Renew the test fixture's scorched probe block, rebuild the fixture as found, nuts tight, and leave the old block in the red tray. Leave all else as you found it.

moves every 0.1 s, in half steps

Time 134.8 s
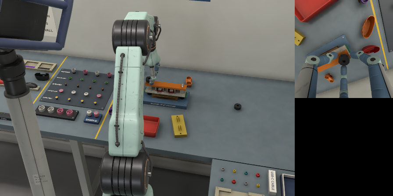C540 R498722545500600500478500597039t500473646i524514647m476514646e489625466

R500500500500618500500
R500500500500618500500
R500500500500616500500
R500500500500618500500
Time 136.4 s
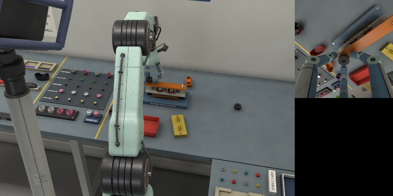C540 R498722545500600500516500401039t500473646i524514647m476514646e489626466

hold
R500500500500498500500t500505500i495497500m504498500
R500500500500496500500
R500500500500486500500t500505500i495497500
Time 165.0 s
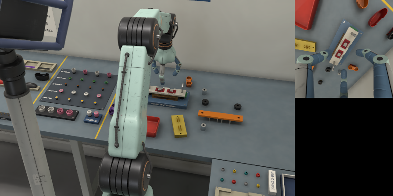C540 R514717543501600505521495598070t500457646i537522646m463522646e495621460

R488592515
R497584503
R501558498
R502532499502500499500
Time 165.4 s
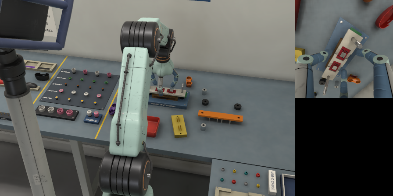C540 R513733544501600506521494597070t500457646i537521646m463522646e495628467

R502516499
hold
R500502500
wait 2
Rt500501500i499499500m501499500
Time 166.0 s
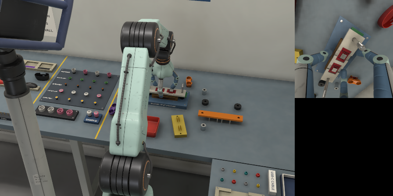C540 R513735544502600506521493597070t500457646i537521646m463522646e495628467

R500500500500498500500t500504500i496498500m504497500
hold
Rt500505500i496498500m504498500
Rt500504500i496497500m504498500
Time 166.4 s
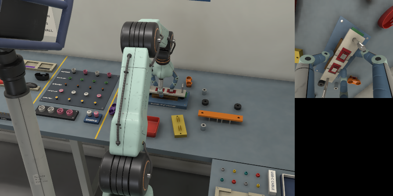C540 R513735544501600506521493598061t500462646i533520647m467519647e495628467

Rt500504500i496497500m504498500
Ri496497499m505497499
Rt500504499i494496498m506497498
Rt500505499m506497499
Ri495497499m504497499
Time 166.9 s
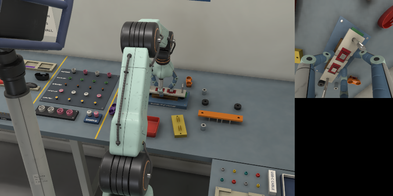C540 R513735544501600506521493598052t500464646i529518646m472517646e495628467

Rt500505499i497497500m502497500
hold
R500494500i498496500m501496500
R500484500
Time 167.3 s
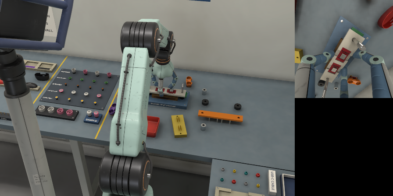C540 R513734544501600506521493598051t500465646i528518646m472517646e495628467

R500470500
R500458500
R500450500
R501452498
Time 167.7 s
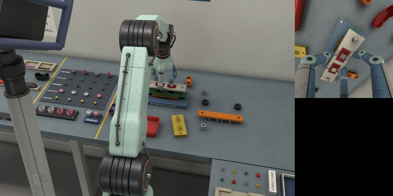C540 R513726544501600507521493598051t500465646i528517646m472517647e495625464

R500460500i499496499m501496499
R500470500
R500480500
R500484500
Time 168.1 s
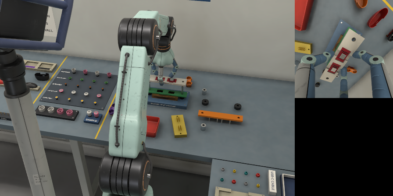C540 R513719544501600506521493598051t500464646i528517646m472516646e494623462

hold
hold
hold
R506494500
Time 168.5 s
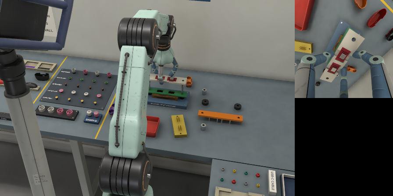C540 R513718544501600506521493598051t500464646i528517646m472516646e494622462

R515486498
R535482493
R557484488
R581490482498500499500
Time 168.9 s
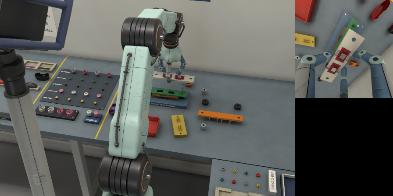C540 R523714542501600506521493598051t500464646i528517646m472516646e497621461

R597494478
R603500478
R603506478
R601512477498500499500
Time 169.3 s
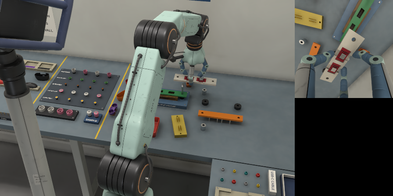C540 R546715537501600506521494598051t500464646i528517646m472516646e506624461

R601520477
R599530479
R592542479
R574562485
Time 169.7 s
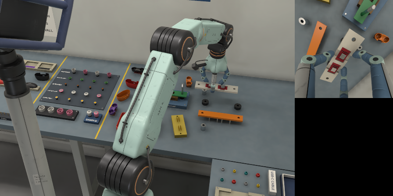C540 R567723533501600505521495598051t500464646i528517646m472516646e518631462

R555578488
R529576493
R506562500
R498542499
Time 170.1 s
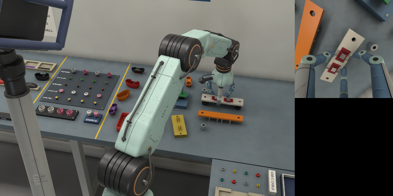C540 R572738532501600505521495598051t500464646i528517646m472516646e524639466

R498526499
R500514500
R500508500
hold
R498502499
hold
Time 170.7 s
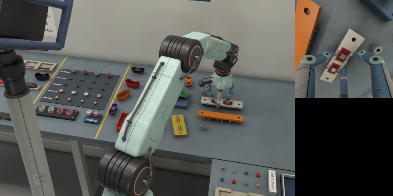C540 R572741532502600505521495598051t500464646i528517646m472516646e524640466

hold
R500500500t500504499i500497500m500497500
Rt500501500i500499500m500499500
Rt500499500i501501500m499501500
Rt500497500i503502500m497502500
Rt500495500i505503500m495503500
Rt500493500i508504500m492504500
Rt500496500i506503500
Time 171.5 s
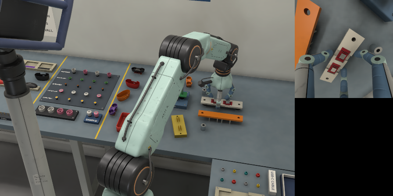C540 R572741532502600505521495598062t500459647i533520646m467519646e524640466

Rt500501500i503501500m497501500
R500480500t500495500i506503500m494504500
R500452500
R489436503m495503500
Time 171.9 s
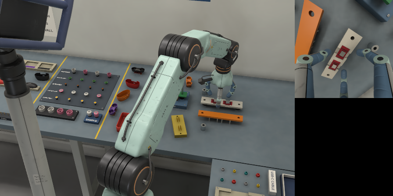C540 R572736532502600505521495598075t500454647i539523646m461523646e524638465

R471432509498500501500
R447434513
R427436518
R414442521498502501500
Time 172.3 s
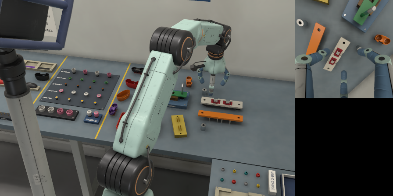C540 R561721534501600504521496598079t500452647i541524646m459524646e516630463

R408450521496502501500
R405460522
R399464523498498501500
R397476522
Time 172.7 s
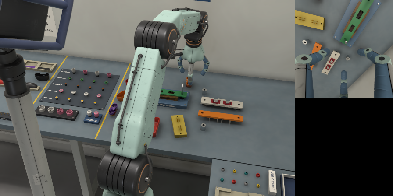C540 R540712539501600502521498598079t500452647i541524646m459524646e505624462

R396488524497500503500
R407514523
R425548519498500501500
R452576510
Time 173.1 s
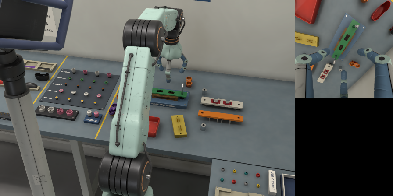C540 R519715543500600500521500598079t500452647i541524646m459524646e497625464

R481590503
R498588501
R502574501
R500552500
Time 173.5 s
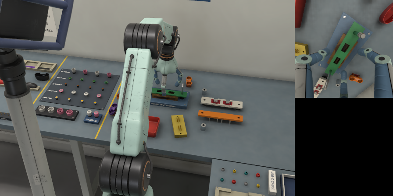C540 R517733544500600500521500598079t500452647i541524646m459524646e498631469

R499534498
R500518500
R500510500
hold
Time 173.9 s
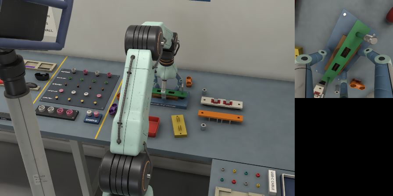C540 R516738544500600500521500598079t500452647i541524646m459524646e498633471

hold
Rt500501500i499499500m501499500
Rt500505500i496497500m504497500
R502500501
Rt500505500i496497500m504498500
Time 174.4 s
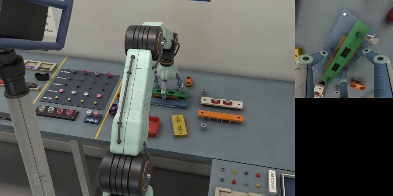C540 R517738544500600500521500598071t500456647i538522646m462522646e498633471

Rt500505500i496498500m504498500
Rt500505500i496498500m504498500
Rt500502500i498499500m502499500
Rt500504499i495496499m505497499
Rt500507498i492495498m508495498
hold
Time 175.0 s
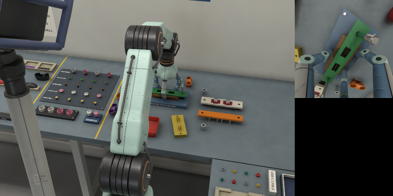C540 R517738544500600500521500598063t500460647i533520646m467520646e498633471

Rt500509499i493494499m506495499
Ri496494499m504494499
R500494500
R500486500t500508498i497494499
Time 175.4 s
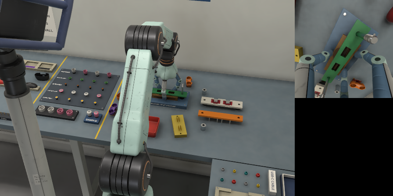C540 R517738544500600500521500598060t500460647i531520646m469520646e498633471

R500468500t500507498i498494499m502494499
R500450500500502500500i499495500m501495500
R500432500
R500422500t500508498i498494499m502494499
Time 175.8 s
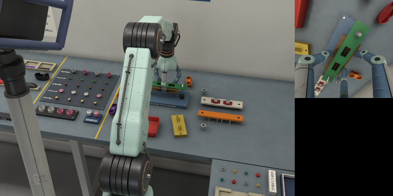C540 R517726544500600500522500598060t500460647i531519646m468519646e497629468

R500420500
R495426495
R478456465i498494499
R458488433
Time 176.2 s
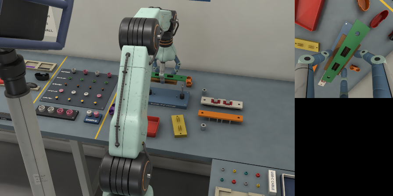C540 R513714539500600500522500598060t500459647i531519646m468519646e495622461

R449512418
R447524418
R449532420
R447534420
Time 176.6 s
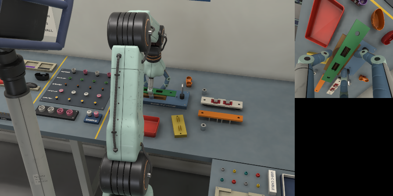C540 R502720521500600500522500598060t500459647i531519646m468519646e489611449

R449534420
R449538420
R456536430
R465534443
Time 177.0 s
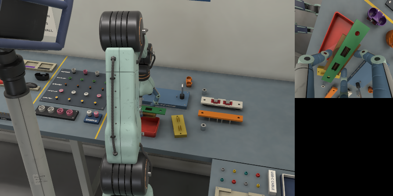C540 R492728504500600500522500598060t500459647i531519646m468519646e485607441

R480528468
R494522490
R500512500
R501504502498500499500
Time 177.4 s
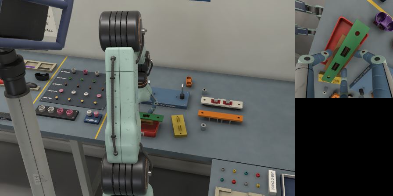C540 R490732502500600500522500598060t500459647i531518646m468519646e485607442

R500500500
hold
hold
hold
R499510498
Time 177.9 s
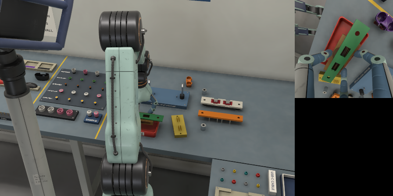C540 R490732501500600499522501598060t500459647i531518646m468519646e485607442

R497522495
R497530495
R497532497
R499528498t500509498i499494499m501494499
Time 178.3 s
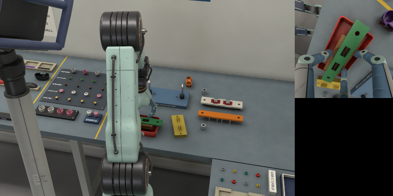C540 R490738501500600499522501598060t500459647i531518646m468519646e485609446

R501520498
R500510500
R500504500
hold
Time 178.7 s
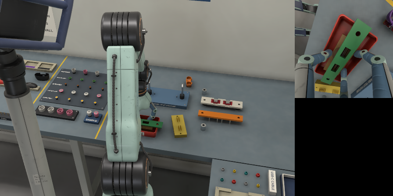C540 R490741501500600499522501598060t500459647i532518646m468518646e485610448

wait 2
Rt500505500i499497500m501497500
R500498500t500499500i499500500m501500500
Rt500498500i502501500m498501500
Rt500497500i503501500m497501500
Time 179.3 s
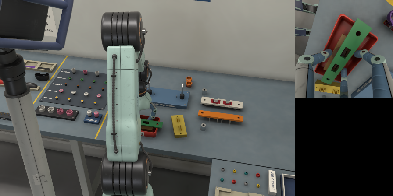C540 R490741501500600499522501598061t500458647i532519646m468519646e485610448

hold
Rt500498500
Ri502501500m498501500
R500482500t500497500i502502500m498501500
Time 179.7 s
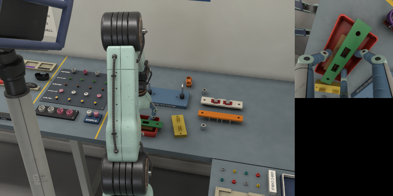C540 R490741501500600500522500598063t500457647i533519646m467519646e485610448

R500452500
R511438499500508500500t500500499i503502500m497501500
R528440497500526500500t500502499
R550452499500548500500t500502500
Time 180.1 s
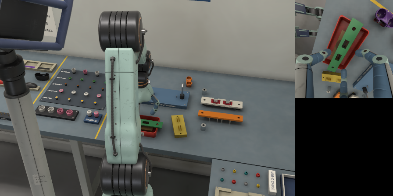C540 R493730500500600500531500595068t500456646i536521646m464520646e485606440

R575464497500568500500
R592478496500578500500m499501501
R595490494500580500500
R597498495501582498500
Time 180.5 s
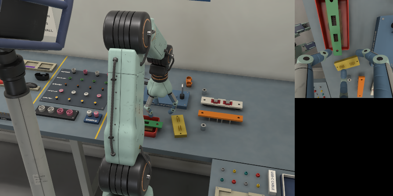C540 R511724500499600500577501564069t500457647i536521646m463521647e490605438

R595506494499582498500
R584516495499574498500
R566526495501554498500
R542530497501534498500
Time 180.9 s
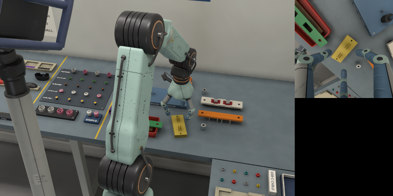C540 R530727499499600500599501515070t500457647i537521646m462521647e497608442

R517534498
R502530501
R498518501
hold
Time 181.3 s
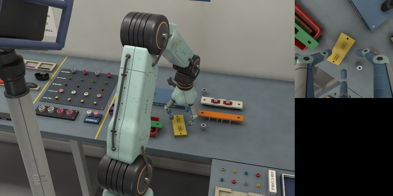C540 R532733499500600500600500509070t500457647i537521646m462521647e499610445

hold
R500500500
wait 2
R498512499t500495500i505503501m496503500
R494524498
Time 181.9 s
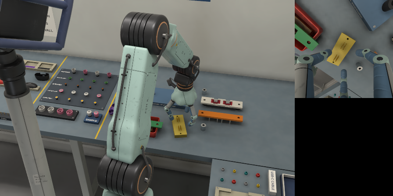C540 R532735498500600500600500509071t500456647i537522646m462522647e500611446

R494534498500502500500i504502500
R496538499
R498532499m499500500
R498522499
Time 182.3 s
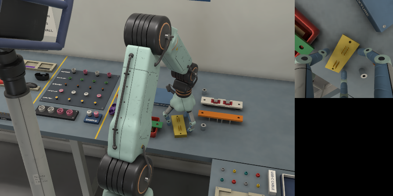C540 R531742498500600500600500508079t500452647i541524646m459524647e501614450

R500514500
R500506500
R500502500
hold
hold
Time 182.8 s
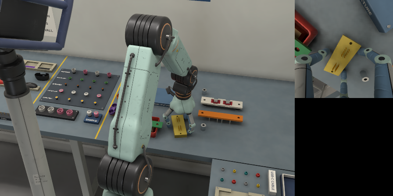C540 R531744498500600500600500508079t500452647i541524646m459524647e502614451

R500500500500498500500t500505500i496498500m504498500
hold
Rt500505500i496498500m504498500
Rt500505500i496498500m505497500
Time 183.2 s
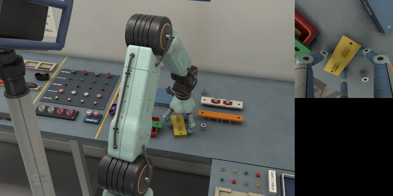C540 R531744498500600500600500509071t500457647i538522646m462522647e502614451

Rt500505500i496497500m505497500
Rt500501500i499499500m501499500
Rt500503499i496497499m504497499
Rt500507498i492495498m508495497
Rm508495498
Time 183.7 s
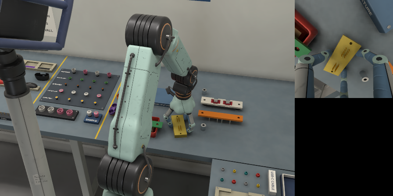C540 R531744498500600500600500509064t500460646i534521646m466520646e502615451

Rt500508499i493495499m507495499
R500498500t500509498i495494499
R500486500i496494499m503494499
R500468500t500508499i497494499
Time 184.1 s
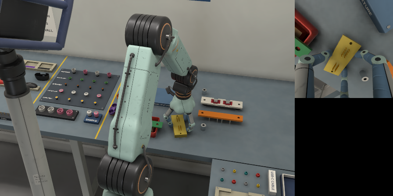C540 R531743498500600500600500509060t500460646i531520646m469520646e501614450

R500436500
R499410504
R494406523500490500500
R487418548500472500500i498494499m502494499
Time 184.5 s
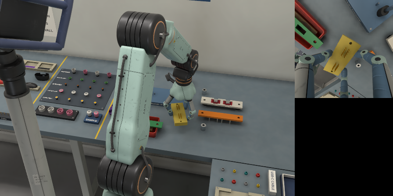C540 R530726500500600500599500512060t500460647i531520646m469519646e497608442

R479436571499444502500
R475450585499420502500t500508498i499495499m501494499
R474462590500410500500m500494499
R473468594500408500500
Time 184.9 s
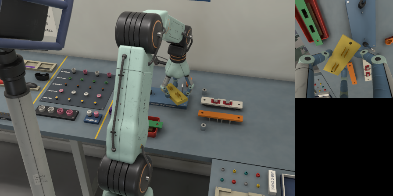C540 R525714518500600500578500562060t500459647i532519646m469519646e496611447

R470478596500410500500i499494499m501494499
R470488596500412500500t500509498
R474512588500434500500
R478538575502462501500
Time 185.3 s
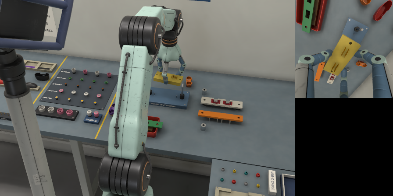C540 R518712538501600499528501596060t500459647i532519646m468518646e496621460

R486568544502484501500
R496584514502496501500
R500580500
R501564498
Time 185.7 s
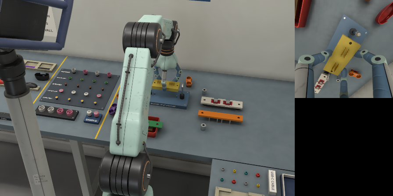C540 R517728544500600499521501598060t500459647i532519646m468518646e497629468

R500542500
R501526498
R501512498
R500504500
